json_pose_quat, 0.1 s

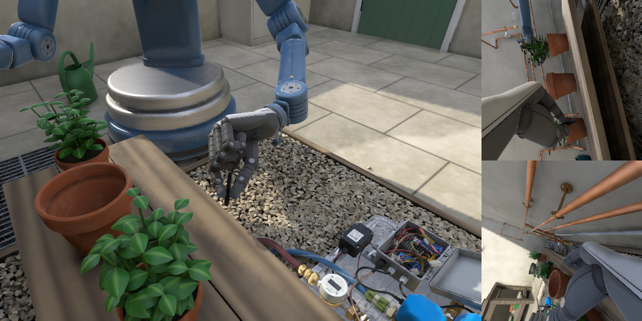R 832 -106 552, 2 100 1, 91 -1 -42, 136, tips 21 -16 175, 30 148 177, 6 149 178, -18 150 173, -40 147 146. L 840 403 369, 93 0 -38, -8 97 -21, 0, tips 21 -55 176, 23 -79 178, 10 -64 89, -14 -61 80, -31 -59 72. Camera 1295 485 775, -80 -10 -59, -11 99 -2
{"right": {"position": [0.832, -0.106, 0.552], "rotation": [0.596, -0.596, -0.374, -0.387], "gripper": 0.136, "thumb": [0.021, -0.016, 0.175], "index": [0.030, 0.148, 0.177], "middle": [0.006, 0.149, 0.178], "ring": [-0.018, 0.150, 0.173], "little": [-0.040, 0.147, 0.146]}, "left": {"position": [0.840, 0.403, 0.369], "rotation": [0.553, -0.095, 0.825, -0.065], "gripper": 0.000, "thumb": [0.021, -0.055, 0.176], "index": [0.023, -0.079, 0.178], "middle": [0.010, -0.064, 0.089], "ring": [-0.014, -0.061, 0.080], "little": [-0.031, -0.059, 0.072]}}

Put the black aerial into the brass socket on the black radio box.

{"right": {"position": [0.831, -0.105, 0.553], "rotation": [0.596, -0.596, -0.375, -0.388]}, "left": {"position": [0.826, 0.432, 0.364], "rotation": [0.535, -0.178, 0.822, -0.076], "thumb": [0.025, -0.085, 0.163], "index": [0.029, -0.049, 0.165], "middle": [0.009, -0.064, 0.089], "ring": [-0.014, -0.062, 0.079], "little": [-0.030, -0.059, 0.073]}}
